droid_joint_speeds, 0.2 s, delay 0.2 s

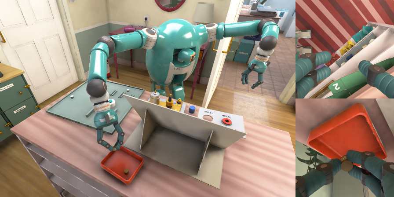R joints 88 85 -87 58 123 -45 -116, 637 -566 932, 55 9 -83, -17 99 -1, 6, tips 0 -12 145, 12 10 146, -12 12 146. L joints 107 74 -81 104 -78 86 52, 488 245 979, 0 0 -100, 100 0 0, 36, tips 0 27 145, 12 -26 146, -12 -26 147. Torso joints 445. Base. Camera 1046 -571 1460, -76 26 -60, 32 95 1

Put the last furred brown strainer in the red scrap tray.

[-0.15, -0.25, 0.10, -0.33, 0.07, 0.02, -0.17, 1.00, 0.000, -0.013, 0.009, 0.000, 0.003, 0.005, 0.000, 0.000, 0.000, 0.00, 0.00, 0.00, -0.01, 0.00, 0.00, 0.00, 0.71, 0.000, 0.000, 0.000, 0.000, 0.000, 0.000, 0.000, 0.000, 0.000, 0.000, 0.000, 0.000, 0.00]
